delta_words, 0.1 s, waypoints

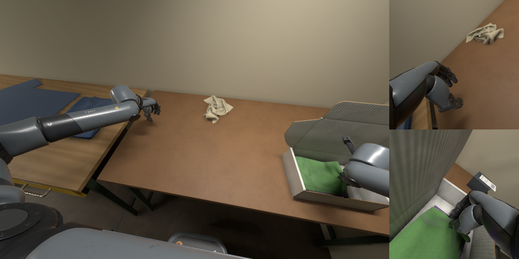R 621 567 237, -5 99 12, 99 7 -13, 0, tips 15 36 124, 24 52 125, 6 53 125, -13 48 121. L -214 507 538, 2 100 4, -35 4 -94, 40, tips 17 -19 123, 26 -75 125, 6 -75 125, -15 -75 121. Base. Head 9 49. Camera 624, 0 75 66, 100 0 0

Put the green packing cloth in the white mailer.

R right 1 down 2 tipright 1t504520493i499489496m500493497r500500500 L near 1 open 1t500500500i500500500m500500500r500500500 E503500
